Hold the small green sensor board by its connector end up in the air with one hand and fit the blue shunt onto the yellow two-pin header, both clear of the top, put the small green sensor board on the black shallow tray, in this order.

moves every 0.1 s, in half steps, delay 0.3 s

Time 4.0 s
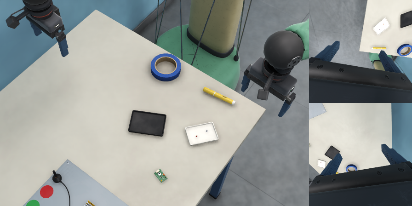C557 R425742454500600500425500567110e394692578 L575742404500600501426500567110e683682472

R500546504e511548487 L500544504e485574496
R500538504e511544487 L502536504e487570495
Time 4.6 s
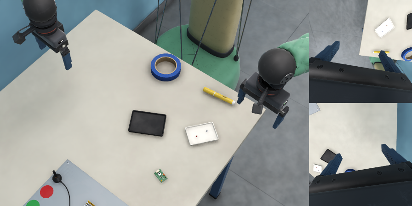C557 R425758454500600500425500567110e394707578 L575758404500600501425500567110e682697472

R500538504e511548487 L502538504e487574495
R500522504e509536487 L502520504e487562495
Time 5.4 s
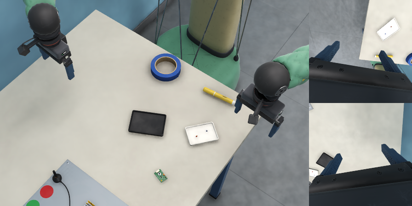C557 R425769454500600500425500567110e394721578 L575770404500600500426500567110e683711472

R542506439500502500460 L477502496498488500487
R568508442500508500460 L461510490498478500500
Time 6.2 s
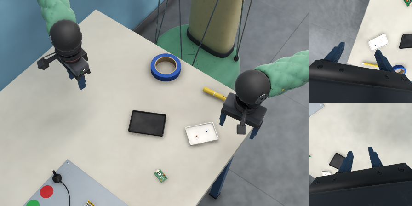C557 R443773441500600500437500578032e405722564 L560774399499600500410499544074e670730468

R538504498500558500494 L413528477494454501487
R540504500500558500500 L413532477496452500500
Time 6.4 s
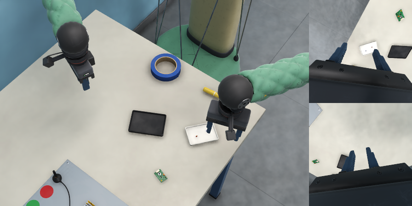C557 R446773441500600501450500587031e408725562 L552776397499600498405500531072e659740465

R538502502498558500500 L413534475496452500492
R534502502498558500500 L417538477496452500500
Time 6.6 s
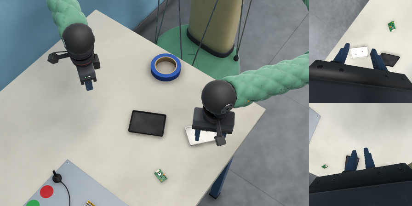C557 R450774440500600500470500595020e410727561 L542778394500600497401500514059e648747462

R537502504500558500500 L419546479496452498500
R537502504500556500500e538530480 L427554480494454499500
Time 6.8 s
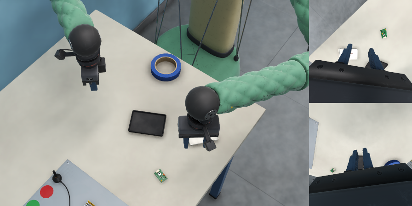C557 R454775439500600500492500600014e412729559 L532782391500600496400500496046e637753461

R536504502500556500500 L436560483494456499500
R535504504500554500500 L450562487496462498500
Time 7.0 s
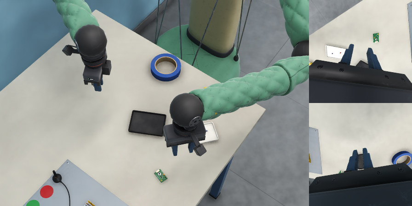C557 R459775439500600500519500598014e414731559 L521788388502600495403500474038e626757460

R529500505500546500500 L467554490498472500500
R523500506500532500500 L483542496498484500500
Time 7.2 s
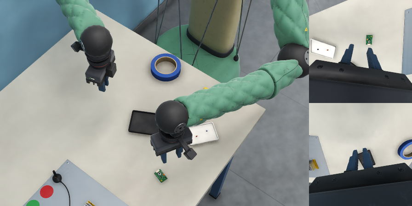C557 R463776439500600500539500592014e417734558 L513794385503600494409500458038e616761460

R515498504498520500500 L492528501498492500500
R506496503498510500500 L500512500498496500500
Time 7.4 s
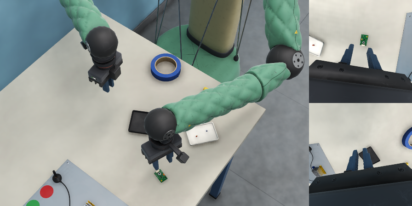C557 R466777439500600500556500583014e419737557 L507800384505600494416501446038e607765461

L500502502
hold
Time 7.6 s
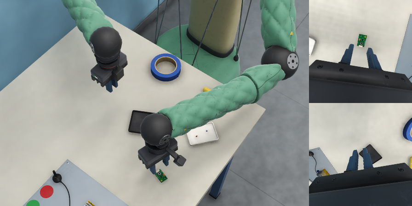C557 R468777440500600500565500576014e421738556 L506805383505600493418500442038e604767462

hold
hold
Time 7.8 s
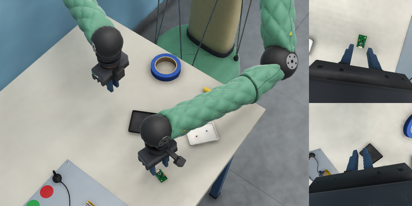C557 R469777440500600500567501574014e421739557 L505806383505600493419500441038e604767462

hold
R498496504
R499494506 L500492504
hold
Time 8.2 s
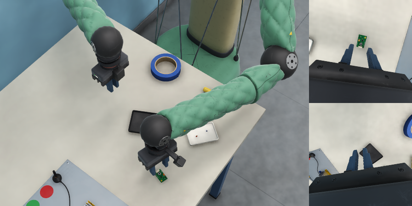C557 R469777440500600500567500574014e421739557 L505806383505600493419500441038e604768463

R500494504 L500494504
hold
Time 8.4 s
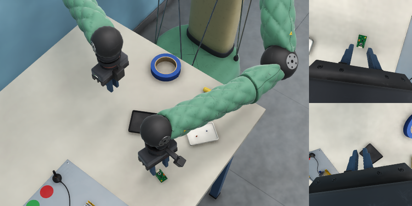C557 R469777440500600500567500574014e421739557 L506806383505600493419500441038e604768463

hold
L500500502
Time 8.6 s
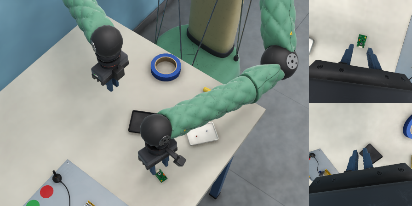C557 R469777440500600500567500574014e421739557 L505806383505600493419500441038e604767462

L500504502
L500512502
L500518500
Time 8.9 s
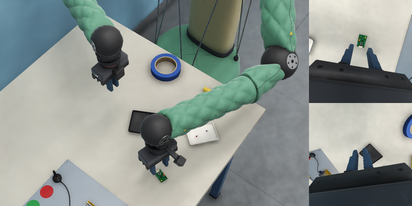C557 R469777440500600500567500574014e421739557 L506806383505600493419500441038e604767463

L498522500
L498522502
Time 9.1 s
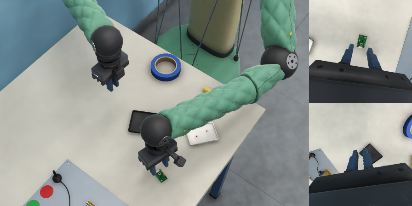C557 R469777440500600500567500574014e421739557 L506807383505600493419500441038e604768463

L500518504
L502512502
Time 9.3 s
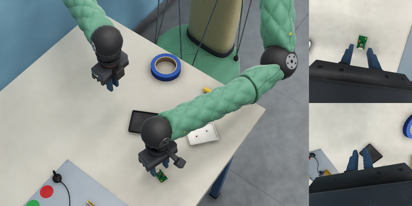C557 R469777440500600500567500574014e421739557 L506809383505600493419500441038e604768463

L500506502
hold
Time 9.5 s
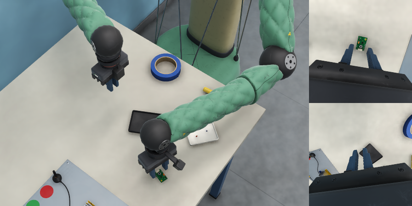C557 R469777440500600500567500574014e421739557 L505812383505600493419500441038e603769464

L500498502
hold
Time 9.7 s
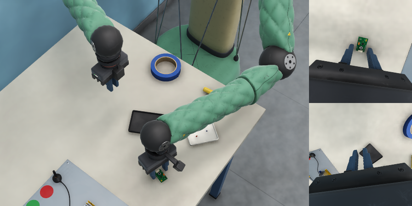C557 R469777440500600500567500574014e421739557 L505814383505600493419500441038e603770464

hold
hold
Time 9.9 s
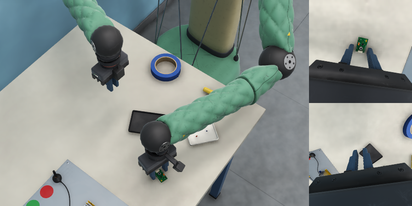C557 R469777440500600500567500574014e421739557 L505814383505600493419500441038e603770464

hold
L500494504500500500462
hold
L500496502
hold
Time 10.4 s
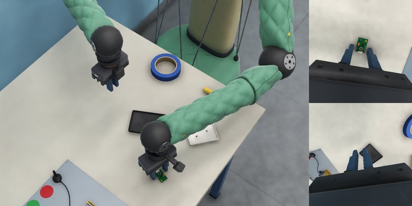C557 R469777440500600500567500574014e421739557 L505814383505600493419500441038e603770464

hold
hold
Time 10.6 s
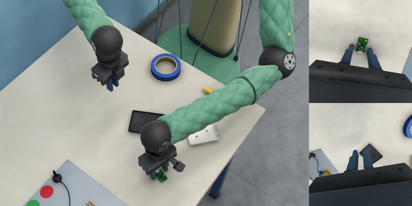C557 R469777440500600500567500574014e421739557 L505814383505600493419500441029e603770464

L500494504
L500490504500502500500
L502480504498508500500e493488489
L507470505498518500500
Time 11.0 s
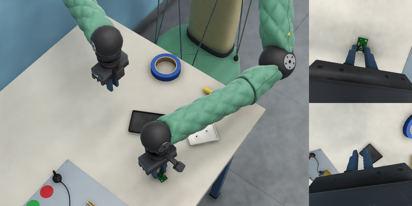C557 R469777440500600500567500574014e421739557 L505814383505600493419500441024e603770464

L511462507500530500500
L513456509502540500500
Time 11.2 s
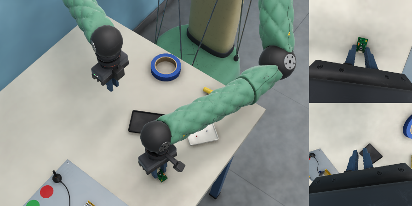C557 R469777440500600500567500574014e421739557 L505814383505600493419500442024e603770464

R504498502500504500500 L519454510500548500500
R510498501502510502500 L522458514500554500500
